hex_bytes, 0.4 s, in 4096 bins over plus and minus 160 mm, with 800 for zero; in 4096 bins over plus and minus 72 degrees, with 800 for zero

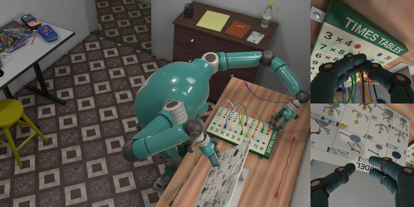R 268 1113 740, 50 87 -3, -1 5 100, 22, tips 0 -20 145, 12 19 146, -12 19 146. L 674 1346 1113, -51 83 -22, 9 -20 -98, 0, tips 0 6 143, 12 -1 144, -12 -12 147. Base. Camera 2193, 0 72 69, 100 0 0

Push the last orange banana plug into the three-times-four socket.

800800800800800800D498008008008008008008008008008557F18728267F87E7FFF800800800800800800800800800800800800
